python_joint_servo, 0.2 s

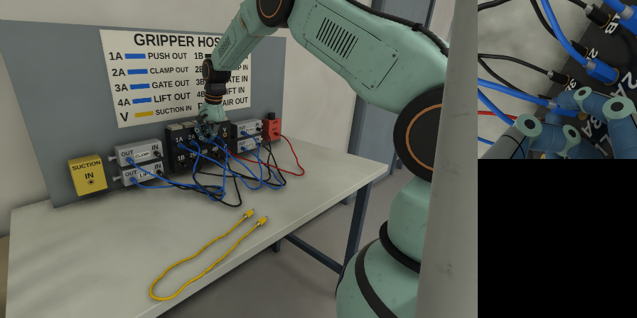R joints 6 46 67 4 45 -8, 678 -64 133, 26 1 -97, 97 0 26, 19, tips 0 28 100, 12 2 143, -12 3 143. Torso joints 281. Base. Camera -83 405 413, 72 -58 -37, -63 -78 -1
arm.servo_j([0.104, 0.805, 1.167, 0.065, 0.782, -0.143])
arm.gripper.move(0.019)
arm.move_thumb(0.000, 0.028, 0.100)
arm.move_index(0.012, 0.002, 0.143)
arm.move_middle(-0.012, 0.003, 0.143)
torso.move(0.281)
base.move(0.000, 0.000, 0.000)

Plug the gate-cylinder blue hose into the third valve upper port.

arm.servo_j([0.105, 0.792, 1.202, 0.073, 0.731, -0.152])
arm.gripper.move(0.004)
arm.move_index(-0.001, 0.002, 0.136)
arm.move_middle(0.002, 0.002, 0.137)
